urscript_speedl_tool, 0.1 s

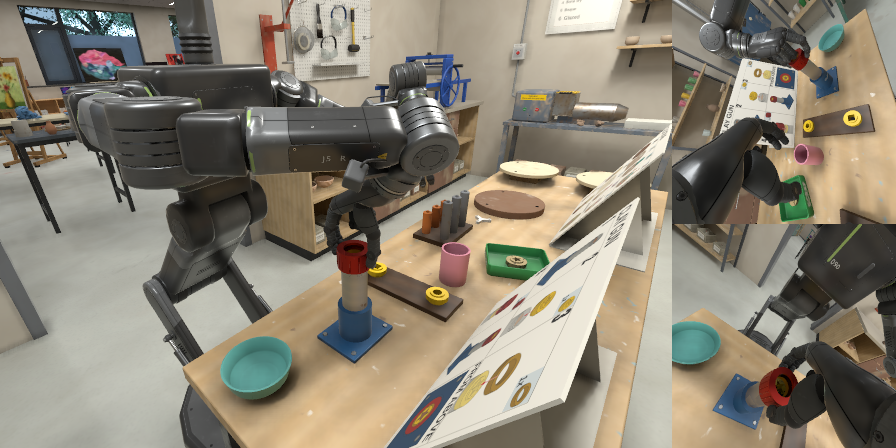R 18 276 479, 0 100 2, -70 -1 71, 54, tips 15 11 125, 23 79 126, 7 81 126, -10 40 66, -21 39 59. L 187 224 719, 29 96 -5, 15 0 99, 58, tips 15 -10 124, 24 -83 125, 6 -83 125, -10 -40 66, -22 -39 60. Base. Camera 1247, -2 42 91, 100 4 0

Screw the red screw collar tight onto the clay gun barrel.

speedl(in_tool([-0.003, 0.006, 0.003, -0.03, -0.02, -0.20]), a=5) # right
rq_move(121) # right
set_thumb([0.000, -0.021, 0.000]) # right
set_index([0.000, 0.000, 0.000]) # right
set_middle([0.000, 0.036, 0.000]) # right
set_ring([0.000, 0.000, 0.000]) # right
set_little([0.000, 0.000, 0.000]) # right
speedl(in_tool([0.000, 0.000, 0.000, 0.00, 0.00, 0.00]), a=5) # left
rq_move(101) # left
set_thumb([0.000, 0.000, 0.000]) # left
set_index([0.000, 0.000, 0.000]) # left
set_middle([0.000, 0.000, 0.000]) # left
set_ring([0.000, 0.000, 0.000]) # left
set_little([0.000, 0.000, 0.000]) # left
set_base([0.000, 0.000, 0.00])
